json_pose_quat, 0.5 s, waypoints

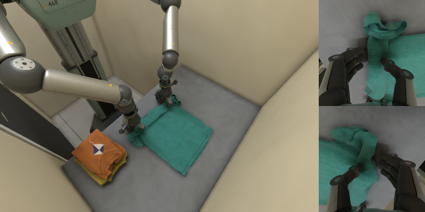R 512 -75 27, 1 2 -100, -94 -35 -2, 42, tips 0 -31 145, 23 29 147, 0 29 147, -23 29 147. L 516 164 30, 3 -3 -100, 98 -18 4, 41, tips 0 30 145, 23 -29 147, 0 -28 147, -23 -28 146. Base. Camera 877 -256 785, -40 41 -82, 74 68 -2
{"right": {"position": [0.512, -0.075, 0.027], "rotation": [0.012, -0.820, 0.572, 0.003], "gripper": 0.042, "thumb": [0.000, -0.031, 0.145], "index": [0.023, 0.029, 0.147], "middle": [0.000, 0.029, 0.147], "ring": [-0.023, 0.029, 0.147]}, "left": {"position": [0.516, 0.164, 0.030], "rotation": [0.021, 0.768, 0.641, 0.002], "gripper": 0.041, "thumb": [0.000, 0.030, 0.145], "index": [0.023, -0.029, 0.147], "middle": [0.000, -0.028, 0.147], "ring": [-0.023, -0.028, 0.146]}, "base": [0.000, 0.000, 0.000]}

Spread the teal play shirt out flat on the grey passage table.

{"right": {"position": [0.511, -0.075, 0.024]}, "left": {"position": [0.517, 0.165, 0.026], "middle": [0.000, -0.029, 0.147]}}
